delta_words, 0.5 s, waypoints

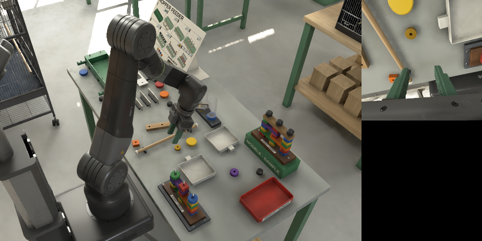R -17 1033 937, -32 94 -13, 35 -1 -94, 43. Base. Camera 1143, 1 71 70, 100 -1 0

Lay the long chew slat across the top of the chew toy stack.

R left 44 down 38 away 147 cw 7 B500500500
